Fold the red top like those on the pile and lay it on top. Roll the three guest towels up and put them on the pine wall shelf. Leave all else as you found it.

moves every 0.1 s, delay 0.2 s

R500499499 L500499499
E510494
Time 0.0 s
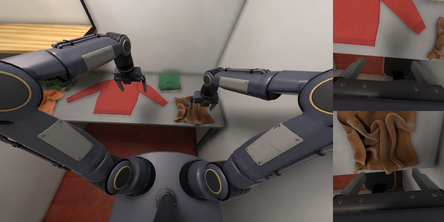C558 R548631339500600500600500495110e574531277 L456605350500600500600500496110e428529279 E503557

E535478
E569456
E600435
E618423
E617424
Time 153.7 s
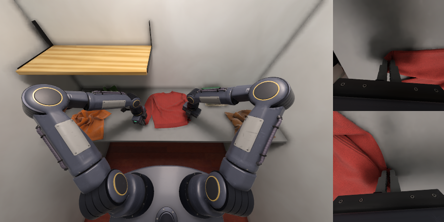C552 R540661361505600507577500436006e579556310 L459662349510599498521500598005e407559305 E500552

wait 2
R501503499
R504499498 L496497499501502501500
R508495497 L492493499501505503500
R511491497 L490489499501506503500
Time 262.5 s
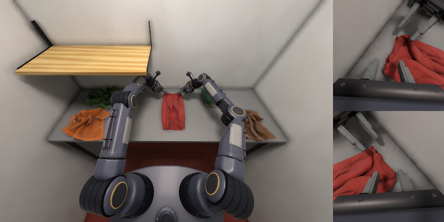C552 R524652421436571529547507588044e583611328 L497652422566571524540493409044e451588333 E500552

hold
R499498499
hold
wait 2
R500506499 L499506498
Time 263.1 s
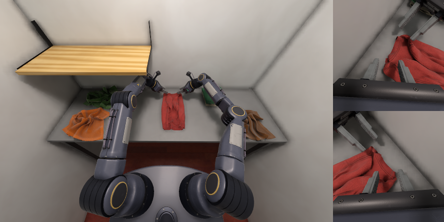C552 R524652421436571529547507588044e583610328 L497652422566571524540493409044e451588333 E500552

R501513499 L498513498
R501516499 L498517498
R501513499 L499513499
R500510499 L499510499
R500508499 L499509499
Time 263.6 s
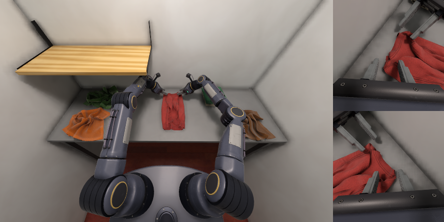C552 R525658421436571529547507588044e583613328 L497658422566571524540493409044e451591333 E500552

R499507499 L499507499
R499505499500500500494 L500505498500500500493
R499503497 L500502497
R498502496500500500487 L501502496500500500487
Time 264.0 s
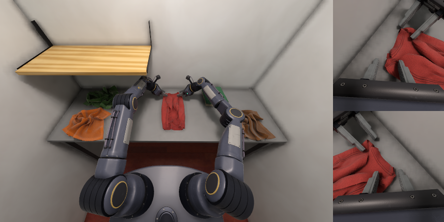C552 R525661422435571529547507588044e583615329 L497661422567571524540493409044e451593334 E500552

R498502495 L501502495
R498502495500499499484e500504500 L501502495500500500481
R499502497e499505500 L501502496
R499502497500500499493 L501502496500500501478
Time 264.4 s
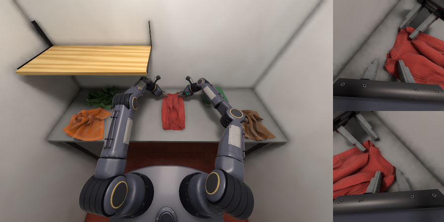C552 R524660421435570529547507588025e584615328 L497661421567570524540493409041e451591334 E500552

R499502497 L500502497500500501500
R500502497500500500494 L500503497500500501493
R499502497 L501503496e497502502
R499502497500500499493 L501503496500500501494
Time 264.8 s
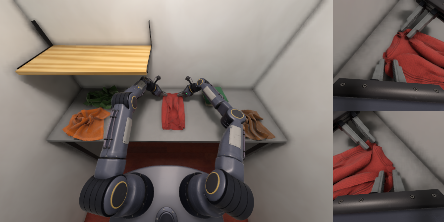C552 R524660420435570529547507588014e585616328 L498660421567570524540493409014e451590333 E500552

R498502496500500499494 L500503495499500500494
L500503496
hold
L500503497500501501500
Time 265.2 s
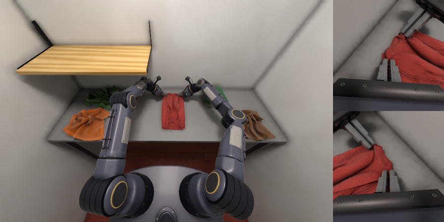C552 R523660419435570530547506588005e586616327 L498660420567570524541493409005e450589333 E500552

R500503497499500499500
hold
hold
hold
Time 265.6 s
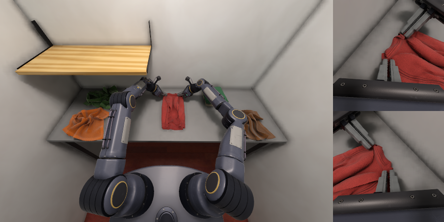C552 R523660419435570529547507588006e586616327 L498660420567570524540493409005e450589333 E500552

R500500497502499500500 L500500496502501498500
R500497495504497501500 L500497495505502495500
R500494494505496501500 L499494494507503494500
R500491493506496501500 L499492493508503494500
R499489492506497501500 L499490492508503495500
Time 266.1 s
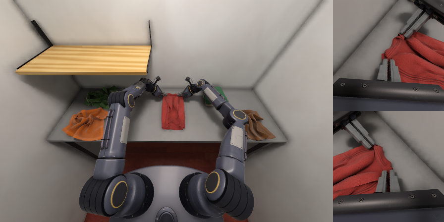C552 R523660418434568530545504589006e588616326 L498660418570566526538495408005e446587332 E500552

R500489491506497501500 L500489491508503495500
R500488491507496501500 L500488490508503495500
R500488489507495500500 L499488489509504496500
R499488488507495500500 L500488488509504496500
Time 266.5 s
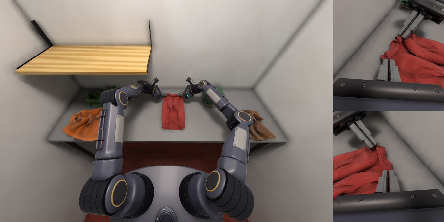C552 R523656415431565533541497591005e594616322 L498656416576557530534503406004e439582331 E500552

R499488487507495500500 L499488487509504497500
R500488485508495500500 L499487485509504497500
R500487483508495499500 L500487483510504498500
R500488481508495499500 L500488481510504498500
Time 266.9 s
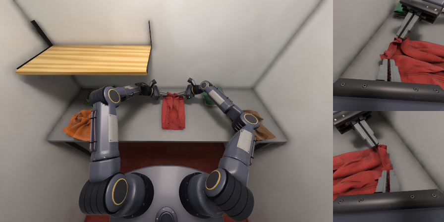C552 R523650410429561535533486593005e600615319 L498651410581549533529516405004e432578328 E500552

R500488480508494499500e514503488 L499488480510504499500
R500489478509494499500e515502487 L498489478510504500500
R499489477509494498500e514501487 L499489477510504500500
R500490475509494497500 L500489475510504501500
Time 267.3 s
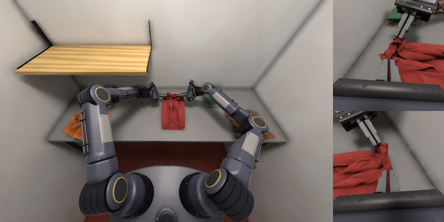C552 R523646403427558536527476593005e606615313 L498647404583543534525527407004e424574324 E500552

R500490474508494497500 L500490474510504502500e480493488
R500492473508494497500 L500492472510505503500
R499493472508494497500 L499493472510505503500
R499494470509494497500 L499493471510505503500
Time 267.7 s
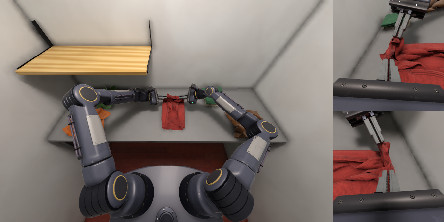C552 R524643393426557537518464591005e613614307 L498643394584540536519540410004e416570319 E500552

R500495470509494496500 L499495470509504504500
R500496471508494496500 L499497470509504505500
R500498471508494496500e511500483 L499498470509505506500e492496492
R500500471508494496500e511502484 L499500471508505506500e485498489
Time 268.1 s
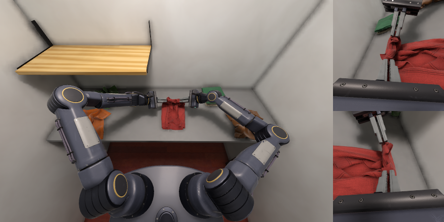C552 R523641382426556538508452587005e619611299 L498640382584540536511553416004e409567313 E500552

R500501472508494495500e510500484 L500501472508504506500e485500489
R500502473508494495500 L499503472508504506500e486501490
R499503473508494495500 L500503473508505507500e488500491
R500505474507494495500 L499504475507505507500e489502492
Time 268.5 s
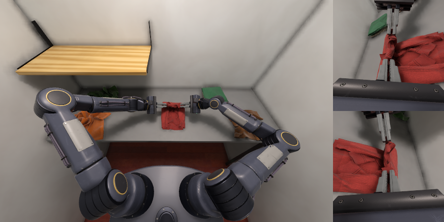C552 R524641370427556538498442581005e623611292 L498641371583543536501563423004e403566308 E500552

R500506476507494495500 L499506476507505507500e490503493
R500507477507494495500 L499507477507505507500
R499507478507494495500 L500507478507505507500
R500508480506494495500 L500508480506505507500
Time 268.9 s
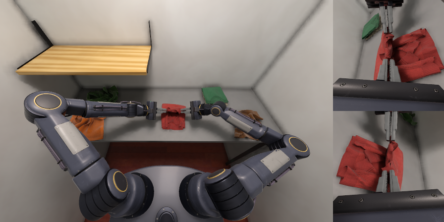C552 R524643361427557538487434574005e626611287 L497643361581548535489570430004e398567305 E500552

R500508483506495495500 L500509482506505507500
R500509485506495495500 L500509484505504507500
R499509486506495496500 L499509486505504506500
R500509487505495496500 L500509487505504506500
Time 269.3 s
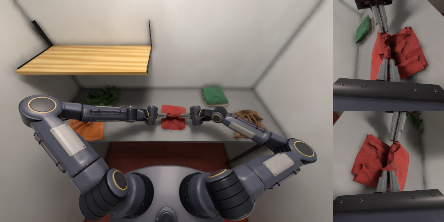C552 R524647353429559538476429566005e628610283 L497647353578553534476575438004e394571304 E500552

R500508488505496496500 L500509488505504506500
R500508490505496496500 L500508490504504506500
R500508491505496496500 L499508491504504505500
R500507493504496497500e500507498 L500507493504504505500
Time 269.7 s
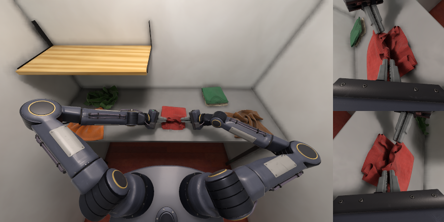C552 R524650348430560538469426559005e629610280 L497650349575557533467576444004e392574304 E500552

R499507493504496497500 L499508493503503505500
R500507494503497497500 L500507494503503504500
R500506495503497497500 L500506495503503503500
L500503497
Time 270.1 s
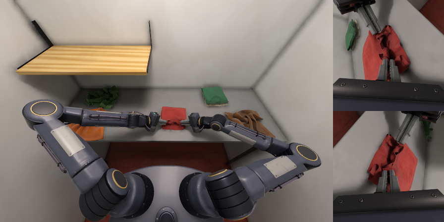C552 R524654346430561537462424553005e629612279 L497654346573561532459576450004e392576305 E500552

hold
L500499499500500501500
hold
hold
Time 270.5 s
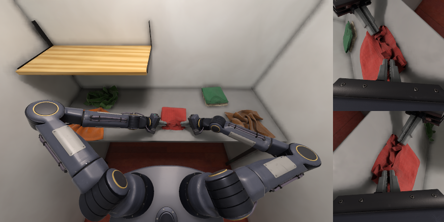C552 R524655345431562537459424551005e629612279 L497655345572562532456576452004e393576306 E500552

L499500499
hold
R500500499
hold
